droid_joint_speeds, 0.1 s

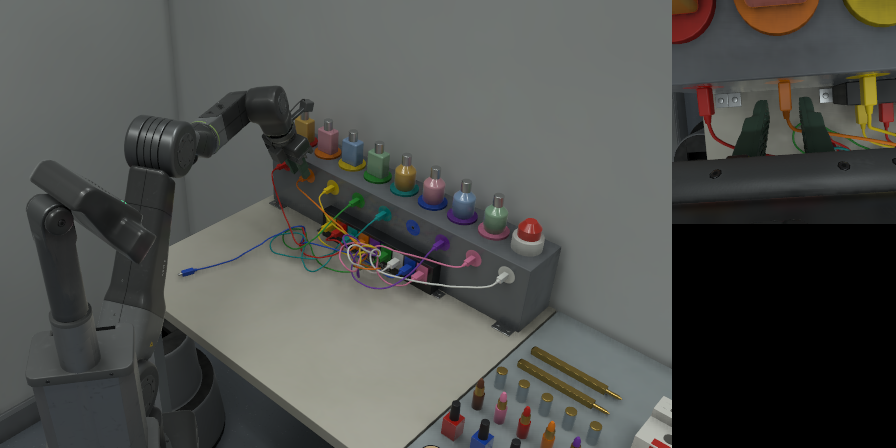R joints 28 42 53 -12 63 29, 621 -420 150, 25 -35 -90, -81 -59 0, 27. Torso joints 333. Base. Camera -969 -167 1068, 81 -18 -55, -20 -98 2

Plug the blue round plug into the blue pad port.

[0.00, -0.45, 0.36, 0.44, 0.02, -1.01, 0.76, -0.001, 0.000, 0.000, 0.00]
